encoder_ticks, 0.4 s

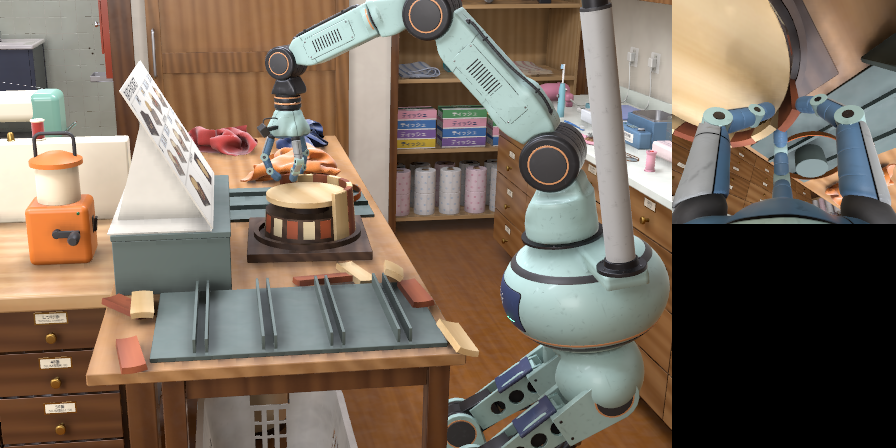R joints 25 27 79 6 65 39, 493 -225 133, -1 2 -100, 41 -91 -2, 32, tips 0 -20 143, 24 9 145, -24 8 145. Torso joints 180. Base. Camera 464 1737 633, -4 -95 -30, -100 4 0
2333,2351,2951,2117,2791,2487,32,0,-20,143,24,9,145,-24,8,145,180,0,0,2048

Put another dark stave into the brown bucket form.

2328,2342,2965,2116,2784,2497,33,0,-29,146,24,13,145,-24,12,145,180,0,0,2048
